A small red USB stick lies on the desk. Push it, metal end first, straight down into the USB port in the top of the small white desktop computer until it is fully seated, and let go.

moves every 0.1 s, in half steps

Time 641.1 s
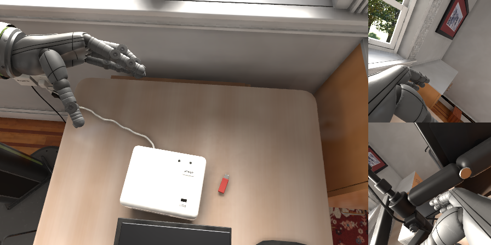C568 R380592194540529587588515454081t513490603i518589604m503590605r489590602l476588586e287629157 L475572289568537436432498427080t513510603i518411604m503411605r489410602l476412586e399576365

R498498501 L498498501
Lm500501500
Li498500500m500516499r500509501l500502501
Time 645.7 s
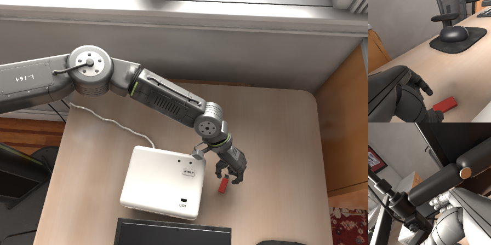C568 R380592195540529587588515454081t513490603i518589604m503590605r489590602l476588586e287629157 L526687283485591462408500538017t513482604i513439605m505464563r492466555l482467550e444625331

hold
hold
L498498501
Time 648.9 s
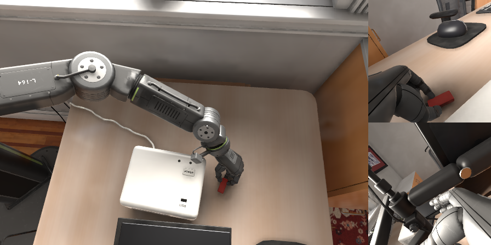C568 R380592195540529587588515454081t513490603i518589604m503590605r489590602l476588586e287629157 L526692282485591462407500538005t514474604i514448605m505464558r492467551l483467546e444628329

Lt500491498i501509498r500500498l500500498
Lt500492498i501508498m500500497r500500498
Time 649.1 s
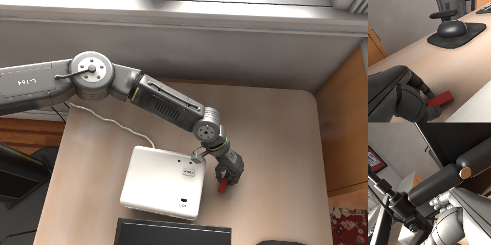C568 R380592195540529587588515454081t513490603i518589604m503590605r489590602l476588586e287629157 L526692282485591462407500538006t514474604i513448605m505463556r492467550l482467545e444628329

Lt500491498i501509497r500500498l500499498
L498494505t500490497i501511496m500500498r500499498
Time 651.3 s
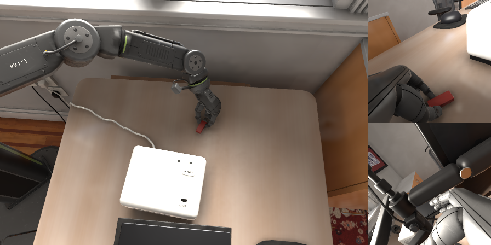C568 R380592195540529587588515454081t513490603i518589604m503590605r489590602l476588586e287629157 L511692328479591465413500550007t514475604i513448605m506463555r492465549l482466544e435621347

hold
Lt500496499i500504499
Lt500499500i500501500m500500499
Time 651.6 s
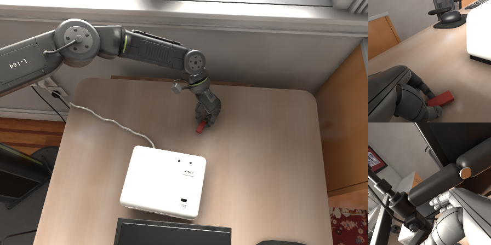C568 R380592195540529587588515454081t513490603i518589604m503590605r489590602l476588586e287629157 L511692328479591465413500550007t514475605i513448605m506463556r492465550l482466545e435621347

Lt500501500i500499500
Lt500502500
Lt500502500i500498500
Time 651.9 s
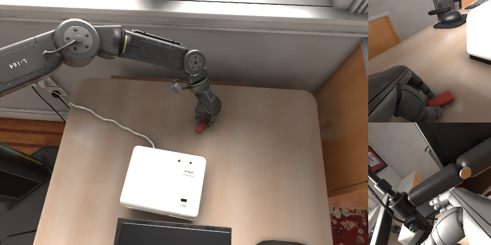C568 R380592195540529587588515454081t513490603i518589604m503590605r489590602l476588586e287629157 L511692328479591465413500550009t514476605i513447605m506463555r492465550l482466545e435621347

Lt500503500i500497500
Lt500506500i500492500m500500501r500500501
Lt499508500i499491500m500501503r500501502l500500501
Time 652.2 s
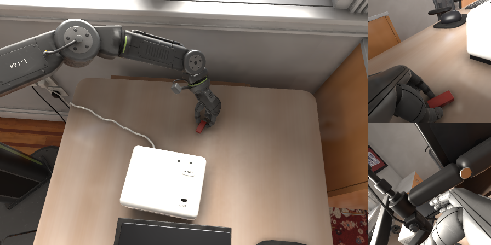C568 R380592195540529587588515454081t513490603i518589604m503590605r489590602l476588586e287629157 L511692328479591465413500550012t514478605i513445605m506463555r492465550l482466545e435621347

Lt498507500i499491500m500500505r500501504
Lt498505500m500500505r500501504l501502503
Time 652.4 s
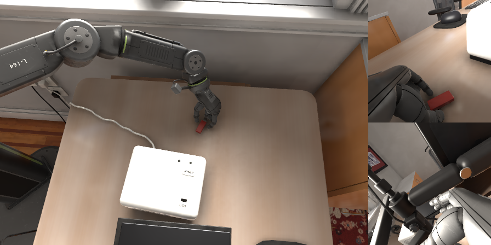C568 R380592195540529587588515454081t513490603i518589604m503590605r489590602l476588586e287629157 L511692328479591465413500550019t514483604i513439605m506463558r492466552l482466545e435621347

Li499496500m500500504r500500503
Ll501501502
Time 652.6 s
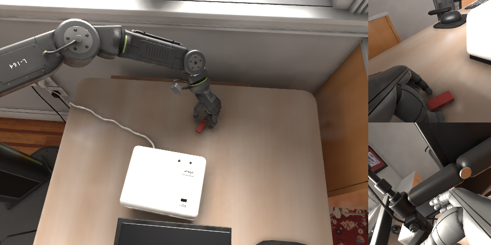C568 R380592195540529587588515454081t513490603i518589604m503590605r489590602l476588586e287629157 L511692328479591465413500550021t513484604i513437605m506463561r492466554l482468547e435621347

L497498502501500497500t499498500i500499500m500500502r500500501l500499503
L497494502503500496500t500491499i501507499m499500500l500499501
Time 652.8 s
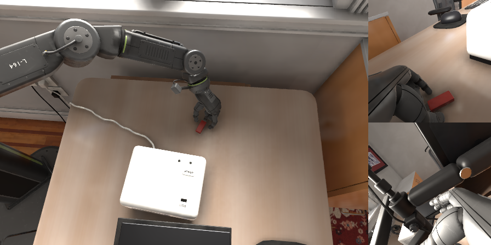C568 R380592195540529587588515454081t513490603i518589604m503590605r489590602l476588586e287629157 L511692328479591465413500550022t513484604i512436605m506463562r492466555l482468549e435621347

L496492500506502494500t501485497i502513498m500500497r500500498l500499499
L494490497511502491500t501485496i502515497m500500497
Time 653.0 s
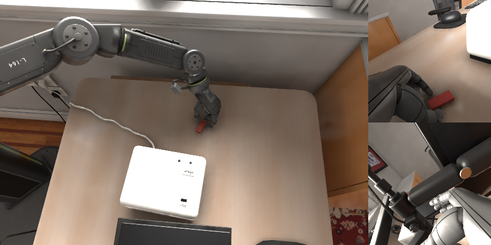C568 R380592195540529587588515454081t513490603i518589604m503590605r489590602l476588586e287629157 L511692328481592466414500550011t513477604i513443604m505463561r492466555l482467549e435619348

L493488492516502491500t499505501i499497501m500500501r500500501l500500501
L493486492518504487500t499510502i499492502m500500502r500500502
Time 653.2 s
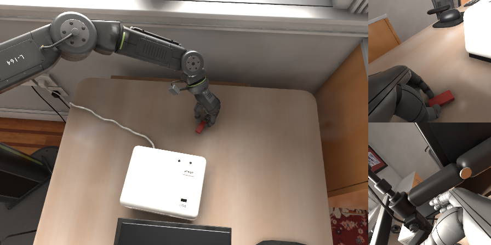C568 R380592195540529587588515454081t513490603i518589604m503590605r489590602l476588586e287629157 L510692328482594470414500551006t514473603i514446604m505464560r492466554l482467548e434617350

L492484491523504485500t499512502i499491501
L491484492531506478500t500505501i500497501m500500501
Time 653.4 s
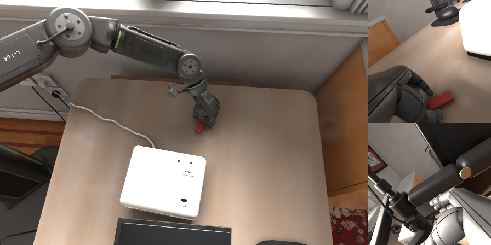C568 R380592194540529587588515454081t513490603i518589604m503590605r489590602l476588586e287629157 L510691327485596476415500552018t513482604i513439605m505463561r492466555l482467550e431617352

L491484489539506471500t500501500m500500501
L491486489545508466500i500502500
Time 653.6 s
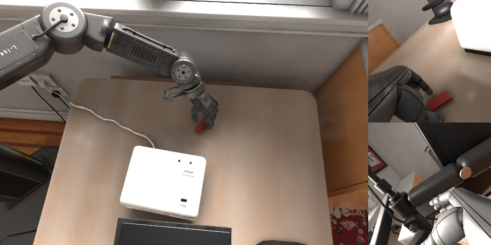C568 R380592195540529587588515454081t513490603i518589604m503590605r489590602l476588586e287629157 L509691326491599486415500553020t513483605i513438606m505464562r492466555l482467550e427617356

L492490486547508462500t500499500
L491494484550508463500t500499500
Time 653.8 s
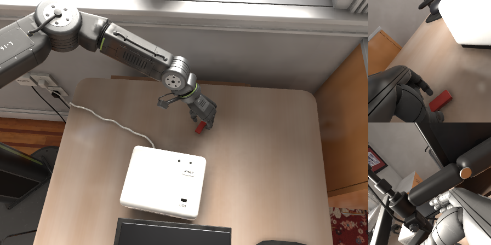C568 R380592195540529587588515454081t513490603i518589604m503590605r489590602l476588586e287629157 L509690326501600500417501555019t513483604i513439606m505464562r492466555l482467550e424619359

L491496484548510464500e470526517
L489498485548510464500e470540512
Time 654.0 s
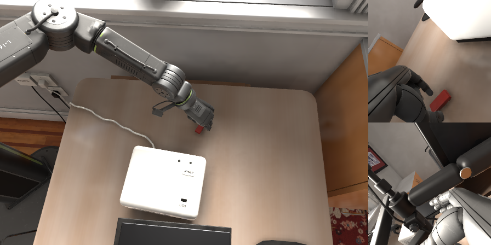C568 R380592195540529587588515454081t513490603i518589604m503590605r489590602l476588586e287629157 L509690325511598514418501558018t513482605i513440605m505464562r492466555l482467550e421620360

L489498485548508464500e469560506
L490500487548508464500e468572500
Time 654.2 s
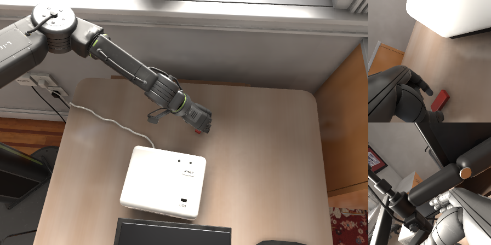C568 R380592195540529587588515454081t513490603i518589604m503590605r489590602l476588586e287629157 L508690324521594526420501560018t513482605i513440605m505464562r492466555l482467550e419624361

L492502486545506466500e470578492
L491506489542506469500e475568489
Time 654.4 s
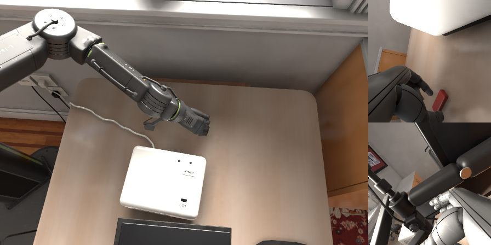C568 R380592195540529587588515454081t513490603i518589604m503590605r489590602l476588586e287629157 L508690324531587538421501562018t513482605i513440605m505464562r492466555l482467550e416631361

L492508491534506474500
L493510492526506481500
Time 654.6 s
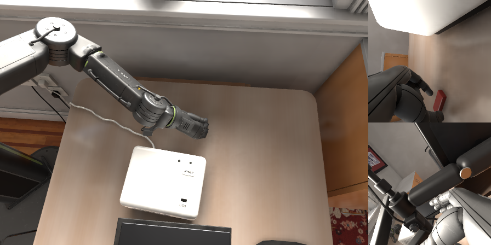C568 R380592195540529587588515454081t513490603i518589604m503590605r489590602l476588586e287629157 L507691323538580546422500563018t513482605i513440605m505464562r492466555l482467550e414636360

L495510496515504487500
L496512497
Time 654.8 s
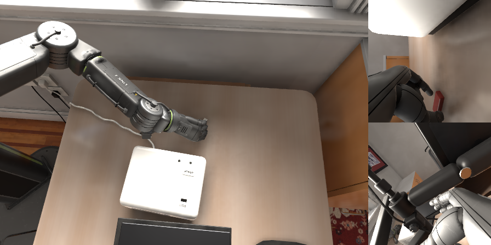C568 R380592194540529587588515454081t513490603i518589604m503590605r489590602l476588586e287629157 L507691323542576550423500564018t513482605i513440605m505464562r492466555l482467550e414638359

L497508499
L498504501502500499500
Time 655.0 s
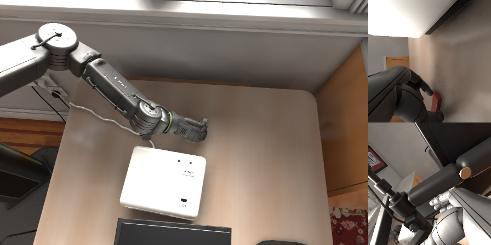C568 R380592195540529587588515454081t513490603i518589604m503590605r489590602l476588586e287629157 L507692322543575551423500564018t513482605i513440605m505464562r492466555l482467550e413639359

L498500501
hold
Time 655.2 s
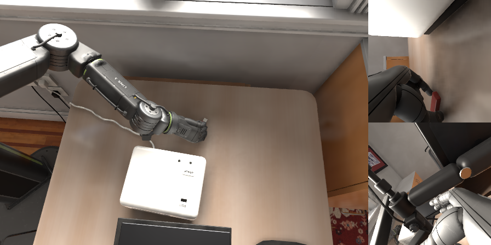C568 R380592195540529587588515454081t513490603i518589604m503590605r489590602l476588586e287629157 L507693323543574551423500564018t513482605i513440605m505464562r492466555l482467550e413639359

hold
L497498499t500496500i500504500
L496500497t500495500i500505500
